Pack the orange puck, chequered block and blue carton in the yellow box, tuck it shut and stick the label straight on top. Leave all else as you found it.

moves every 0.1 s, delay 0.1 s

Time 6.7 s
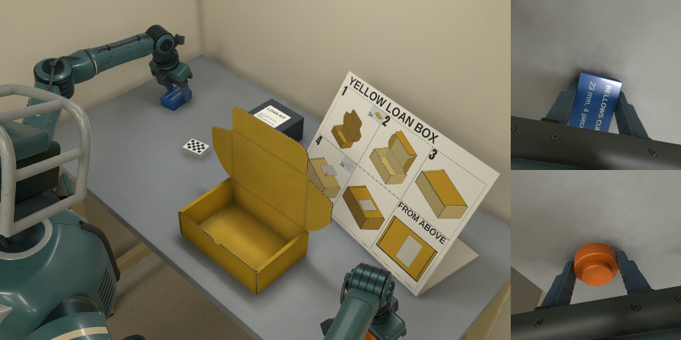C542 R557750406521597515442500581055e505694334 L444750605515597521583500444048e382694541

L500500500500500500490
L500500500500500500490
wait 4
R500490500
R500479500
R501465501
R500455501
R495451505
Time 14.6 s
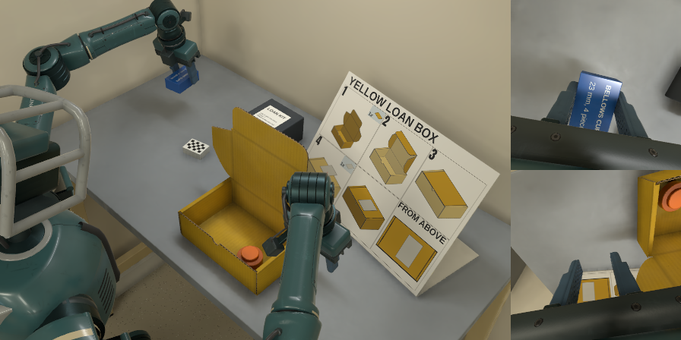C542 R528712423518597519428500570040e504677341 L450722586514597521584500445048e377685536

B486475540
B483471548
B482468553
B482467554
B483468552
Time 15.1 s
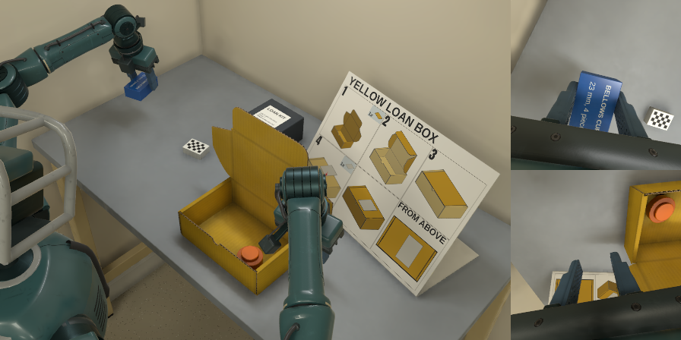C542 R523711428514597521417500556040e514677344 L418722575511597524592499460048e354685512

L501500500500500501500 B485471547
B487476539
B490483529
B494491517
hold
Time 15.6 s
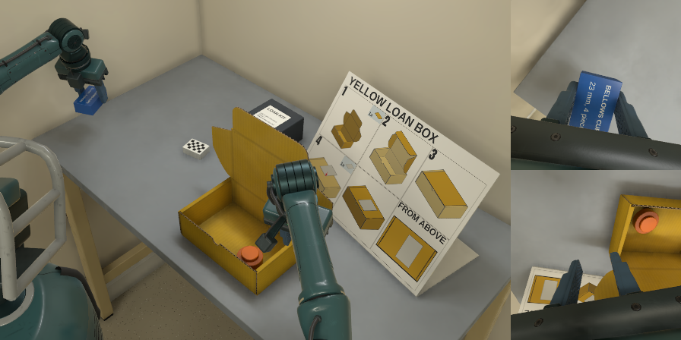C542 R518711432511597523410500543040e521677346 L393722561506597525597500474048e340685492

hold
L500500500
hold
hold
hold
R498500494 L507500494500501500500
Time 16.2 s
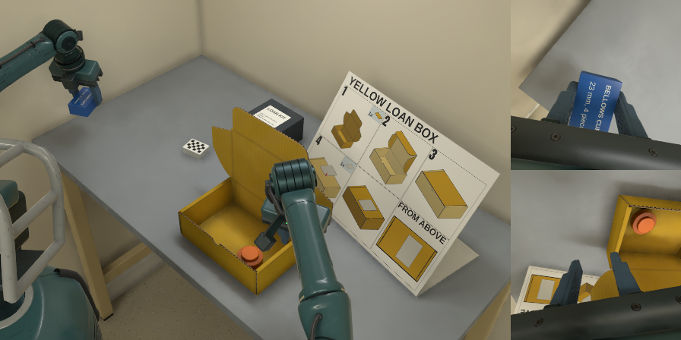C542 R518712432511597523410500543040e521677346 L392722561506597525597500475048e340685493

R496500486 L516500486500503500500
R493500477 L526499476500504500500
R491500470 L533500469500505500500
R491500467 L537500465500506500500e507494501
R491500469 L539500464499507500500e511491501
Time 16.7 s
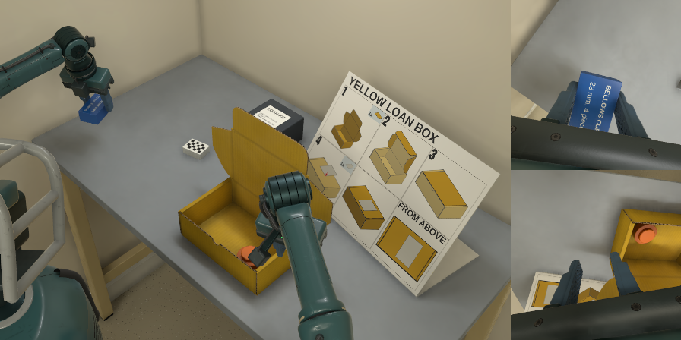C542 R515712419511596524410500543040e521680334 L407722548508597525594501467048e342684493

R493500477 L540500464499507499500e514492502
R495500485 L540500464499507499500e516492502
R498500493 L540500464500507500500e519491502
L540500463500507500500e522491502
L540500464500506500500e524488500
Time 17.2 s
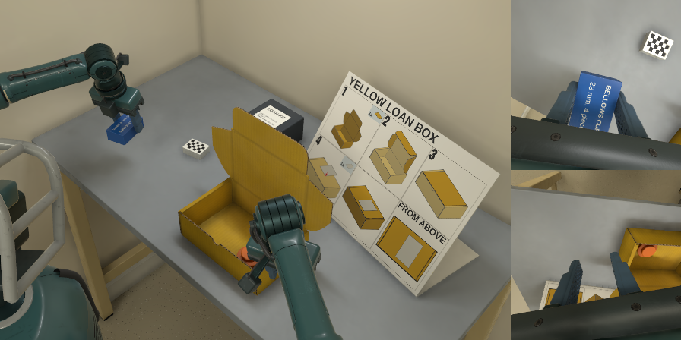C542 R512711412511597524410500543040e521681328 L427722530511597524590501456048e352679494

R500500500 L539500464499506500500
L539500464499507500500
L540501464500507499500
L540500464500507499500e532490496
L539500464500507500500e534489494
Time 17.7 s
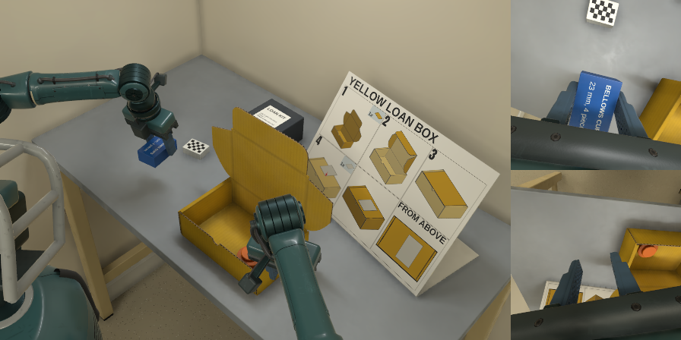C542 R512711412511597523410500543040e521681328 L449723510514597522584500445048e369673493

L539499464500506500500e536492493
L540500464499507499500e537494491
L540500464500507499500
L539500464500507500500
L538502465500506500500
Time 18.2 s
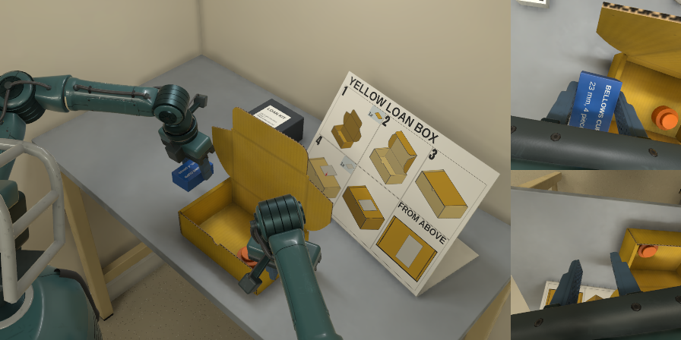C542 R512711412511597523410500543040e521681328 L471723490516597520576500435048e390670487

L535507468500506499500e535500485
L524519478500504499500
L511531489
L503539497
L501538500
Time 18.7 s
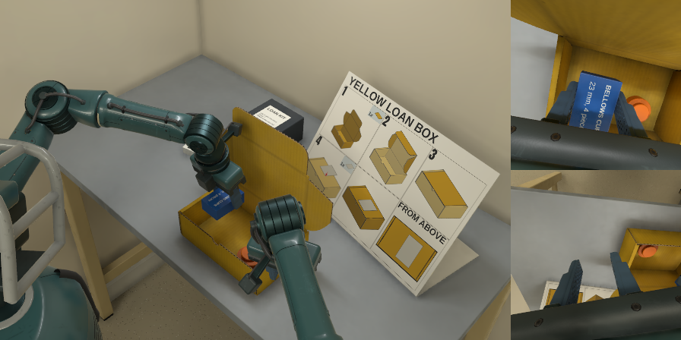C542 R512711412511597523410500543040e521681328 L484735478518597519571500430048e402675485

L500531500e503511504
L499525500e502507502
L499519500500501500500
L500515500
L500508500
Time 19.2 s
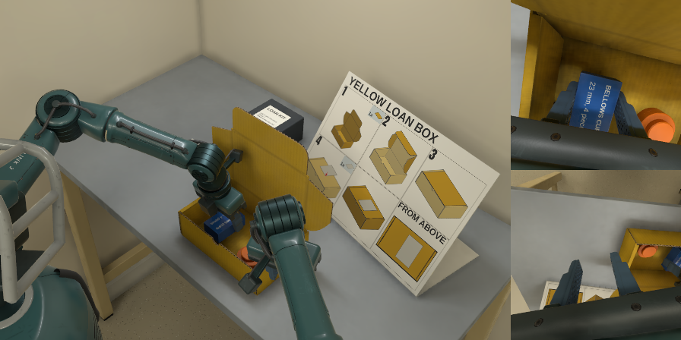C542 R513712412511597523410500543040e521681328 L484748478518597518571500429048e403680486

L500503500500500500514
hold
hold
hold
hold
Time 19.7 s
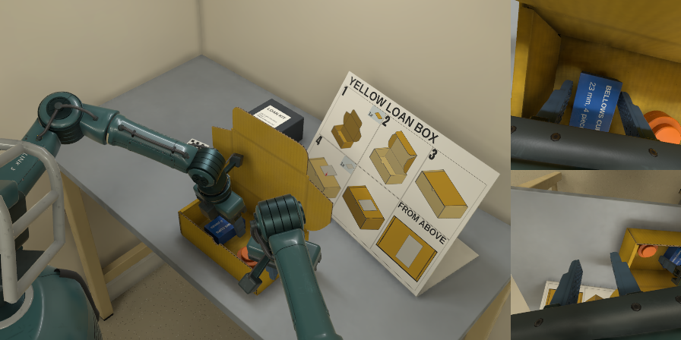C542 R513711412511597523410500543040e521681328 L485749478518597518571500429062e403680486

hold
L500491500
L500480500
L500467500
L499459501e494482495
L495458508500499500500e490481496
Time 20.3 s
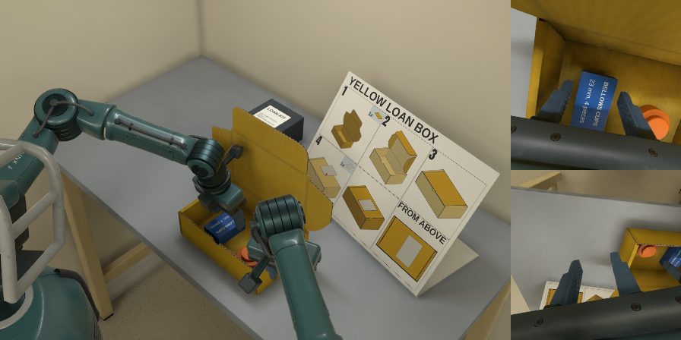C542 R513711412511597523410500543040e521681328 L484736478518597518571500429062e401675485

L488463517501498500519
L480477529501497499500
L473491538502497498500
L470499542502496499500e467502513
L470499542502496499500e468502511
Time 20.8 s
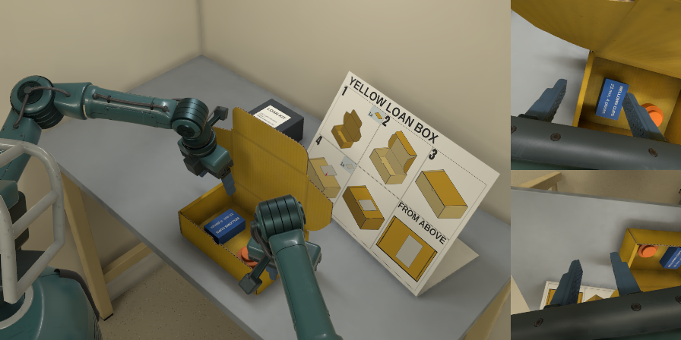C542 R512711412511597523410500543040e521681328 L474725492519596521574500433081e387672489

L471499541502496499500e469505510
L470499542502496499500e470506509
L471499543502496499500e472507507
L473499544502496499500e474507505
L481500546502496499500
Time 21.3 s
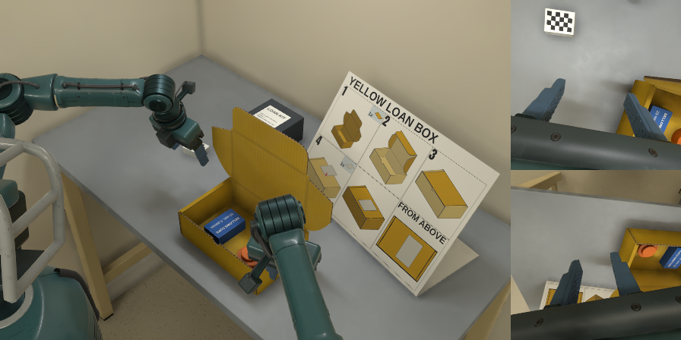C542 R512712412511597524410500543040e521681328 L458725516520595526579500438081e371675494

L492500549502496498500
L505502549502496499500
L515504546502496499500
L517513537502496499500
L513522526502497499500e522511500
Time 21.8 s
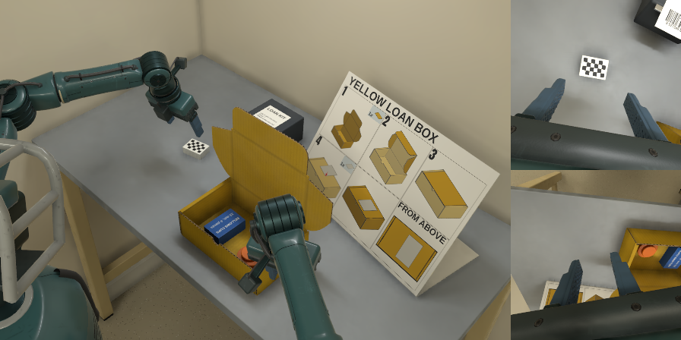C542 R513711412511597524410500543040e521681328 L458726541520593530583500444081e379681495

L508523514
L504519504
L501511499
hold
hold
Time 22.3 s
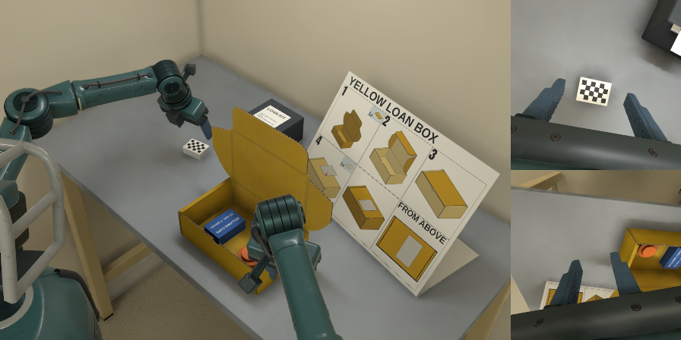C542 R512711412511597523410500543040e521681328 L461735546520593531584500446081e382684496

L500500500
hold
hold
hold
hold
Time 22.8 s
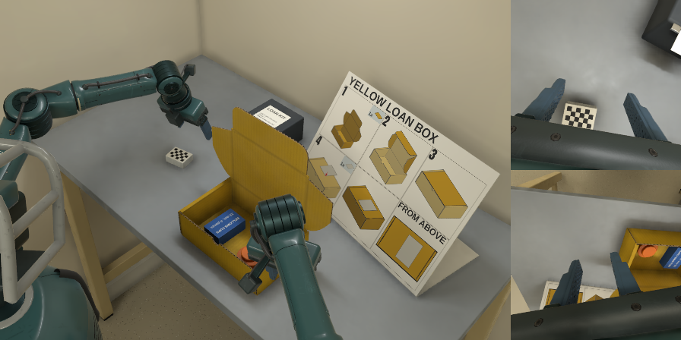C542 R512711412511597523410500543040e521681328 L461735546520593532584500446081e382684496

hold
L494500495498500501500
L486500488497500502500
L477500482495500503500
L472500478494500504500e474493501
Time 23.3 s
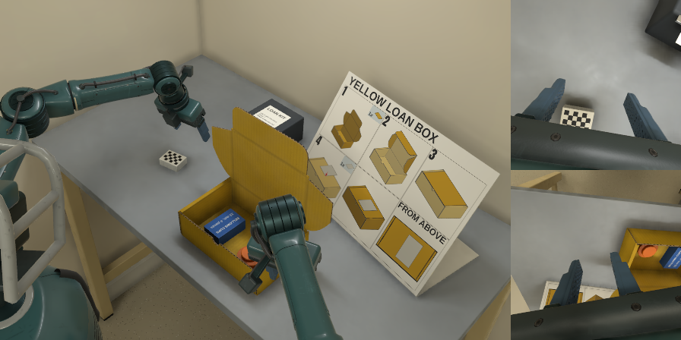C542 R513711412511597523410500543040e521681328 L456735543518594529584500446081e376684496

L476500480495500503500
L484500486496500502500
L492500493497500502500
L497500498
hold
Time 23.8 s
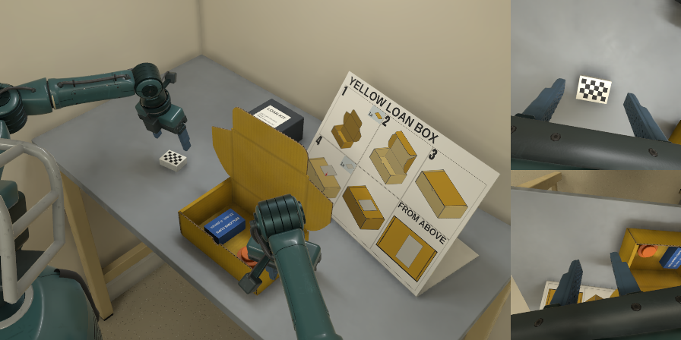C542 R512711412511597523410500543040e521681328 L447735535514597522584500446081e369682496

hold
L500510499
L499519497
L498525498
L499526499
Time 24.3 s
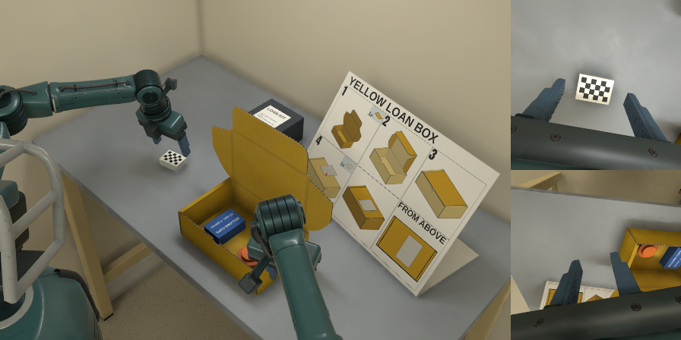C542 R512711412511597523410500543040e521681328 L447742535514597522584500446081e368685497

L500524499
L500519499
L500510500
L500503500
hold
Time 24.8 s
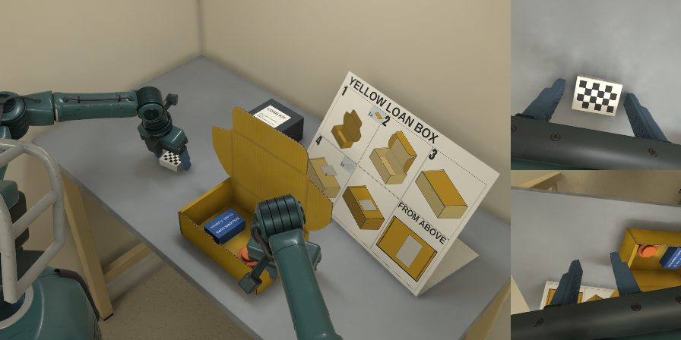C542 R512711412511597523410500543040e521681328 L447750535514597522584500446081e368688498

L500500500500500500460
L500500500500500500460
L500500500500500500460
L500500500500500500460
L500500500500500500460
L500500500500500500490
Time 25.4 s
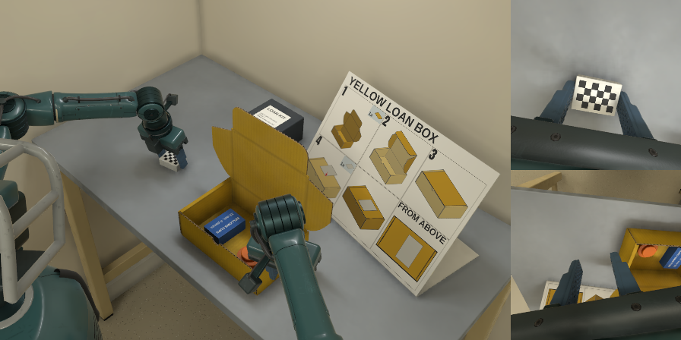C542 R512711412511597523410500543040e521681328 L447750535514597522584500446055e368688498

L500500500500500500490
L500500500500500500490
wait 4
R501500501500503501500 L500490500e500492498
R503499503499506503500 L500479500
R505497505499509505500 L500465500
R506497508499513507500 L501456499
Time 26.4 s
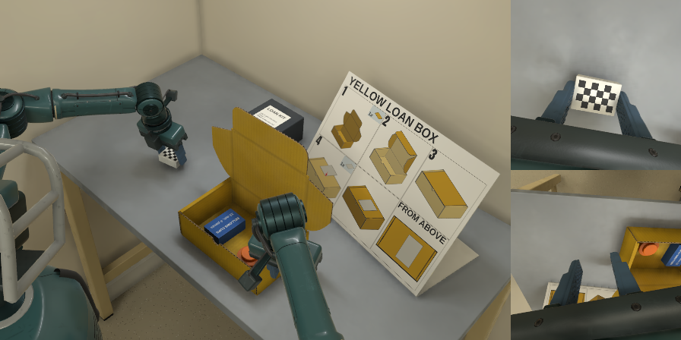C542 R514711413509597522414496551040e521680330 L447742534514597522584500446055e368684497

R506497508499515508500 L505450494
R507496508498515508500 L509454486500501500500e507480493
R507496508498515508500 L517471473500502500500e510483493
R506497509499515508500 L524488460500503500500e514488494
R506497508499516508500 L528497455500504500500e518490494
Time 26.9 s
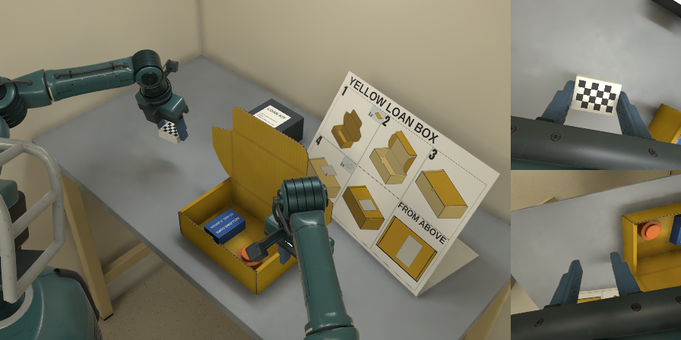C542 R517709417500598518431487571040e521679336 L452723525515597521583500444055e373676494

R507496508499516508500 L529499454500504500500e520492494
R506496508499515508500 L528501454500504500500e523492493
R506497508498515508500 L528501454500504500500e524492491
R506497508498516508500 L529500454499503500500e527493490
R506497508499516508500 L529500454499503500500e529494488
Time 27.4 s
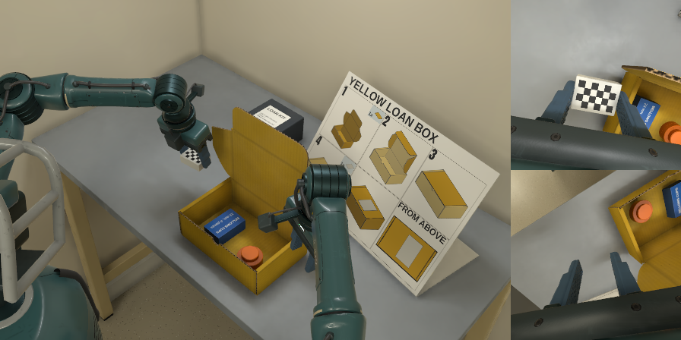C542 R520707422490598517458481589040e521678342 L468723500516597521579500438055e386671489

R506496508499515508500 L532500457500504500500e532496486
R505496508498515508500 L536500460500504500500e537497482
R505497508498516508500 L540500464500504499500e539499479
R506497508499516508500 L542500468500504499500e540503477
R506496508499515507500 L544501471500504500500e542507474
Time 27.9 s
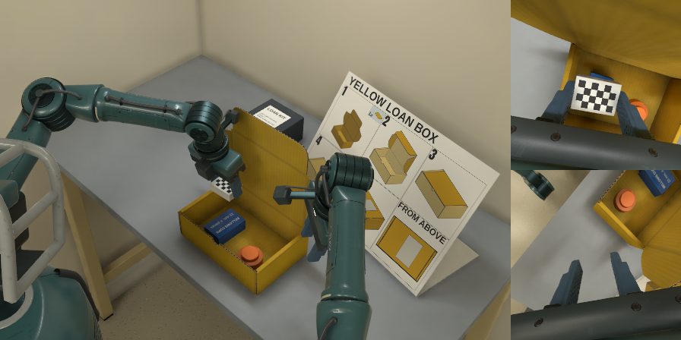C542 R523705426479596518490479597040e520677346 L488723478517597519574500433055e407670479

R506496508499515508500 L542506474500503500500e540511473
R506497509499515508500 L529519483500502499500e526513483
R506497509498515508500 L514531493e513515496
R506495509498516508500 L505538499500501499500e506516504
R506496509499516508500 L501538500e503515506
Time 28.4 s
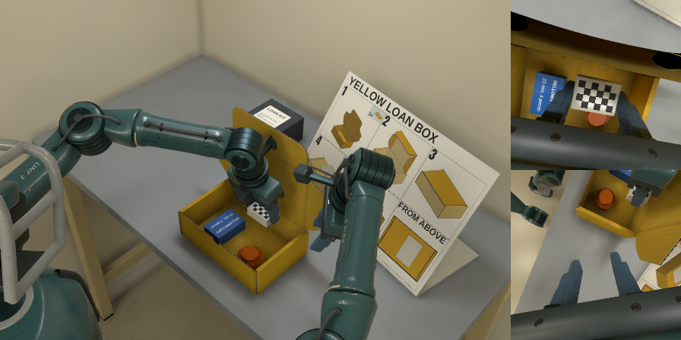C542 R526703431471593523521483596040e520677351 L504733468518597518571500430055e420678472

R507496509499515508500 L499532500
R507496509499515508500 L499525500
R506496510498516508500 L500520500
R507496510498516508500 L500515500
R508496510499515508500 L500508500
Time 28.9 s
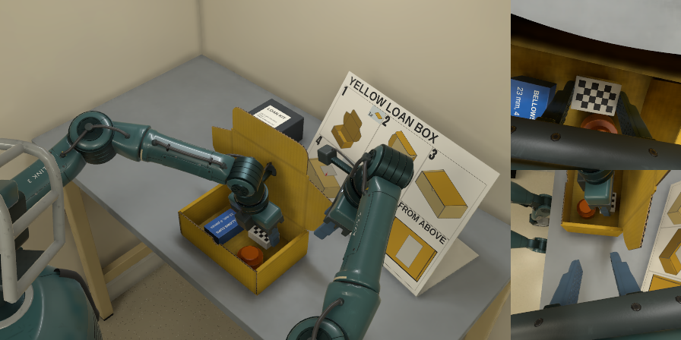C542 R530701436465589530551491586040e519677355 L504748468518597518571500430055e421684474

R508496511499515507500 L500503500500500500513
R512499517499513506500 L500500500
R515504522499509505500
R514507521500505503500
R510505516500502500500
